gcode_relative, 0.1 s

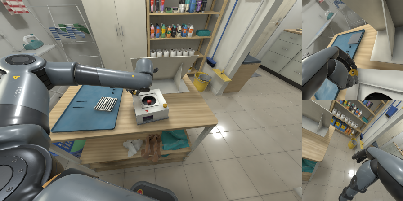R 380 -419 371, 1 0 -100, 100 0 1, 96, tips 17 -13 122, 29 106 123, 6 107 125, -18 107 121. L 561 234 108, 0 0 -100, -40 -92 0, 15, tips 15 -30 122, 25 -62 123, 6 -61 123, -13 -40 64. Base. Head 15 45. Camera 128 20 512, 68 18 -71, 25 -97 0

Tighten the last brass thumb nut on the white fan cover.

T2 G91 G1 X0.8 Y0.2 Z-0.1 A0.0 B-0.1 C-3.0 S0.4
